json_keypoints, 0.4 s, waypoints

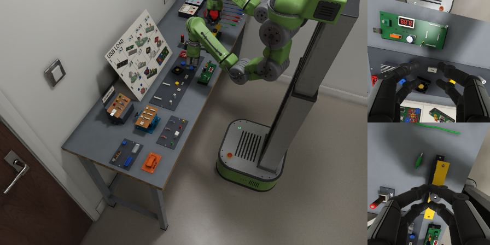R 468 -287 985, 0 0 -100, -97 -22 0, 0, tips 18 -7 146, 18 6 146, -18 5 146, -18 -8 146. L 462 68 945, 3 -1 -100, -15 99 -1, 29, tips 19 23 146, 18 -22 146, -18 -23 147, -18 23 146. Base. Camera 75 1136 1997, 22 -54 -81, -93 -38 -1
{"right": {"points": [468.2, -287.6, 1105.4, 477.6, -285.2, 985.4, 458.1, -289.6, 985.4], "thumb": [18.5, -7.0, 145.9], "index": [18.4, 6.1, 145.9], "middle": [-18.4, 5.4, 146.1], "ring": [-18.4, -7.6, 145.9]}, "left": {"points": [457.9, 69.0, 1064.6, 458.0, 92.3, 944.3, 465.5, 43.9, 944.9], "thumb": [18.7, 22.5, 146.4], "index": [18.4, -22.5, 146.4], "middle": [-18.4, -22.8, 146.7], "ring": [-18.4, 22.6, 146.3]}, "base": [0.0, 0.0, 0.000]}

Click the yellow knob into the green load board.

{"right": {"points": [468.9, -287.2, 1105.1, 478.2, -284.9, 985.1, 458.7, -289.4, 985.1], "thumb": [18.5, -4.5, 144.8], "index": [18.4, 2.1, 144.2], "middle": [-18.4, 2.1, 144.4], "ring": [-18.4, -3.7, 144.1]}, "left": {"points": [518.9, 136.9, 1035.9, 534.0, 156.8, 916.0, 513.7, 112.0, 916.1], "thumb": [18.7, 22.6, 146.4], "index": [18.4, -22.7, 146.3], "middle": [-18.4, -22.4, 146.6], "ring": [-18.4, 22.8, 146.2]}, "base": [0.1, 0.0, 0.000]}
